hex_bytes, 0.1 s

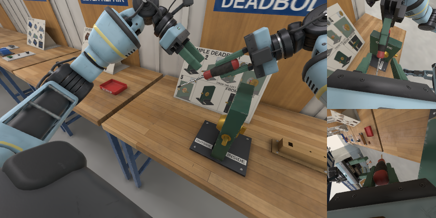R 177 176 389, -78 56 28, 47 82 -34, 29. L 107 162 411, 74 62 -27, -33 -1 -94, 54. Base. Camera 491, 0 65 76, 100 0 0

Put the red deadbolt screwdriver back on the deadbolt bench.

800800800800800800FFF800800800800800800813800800800
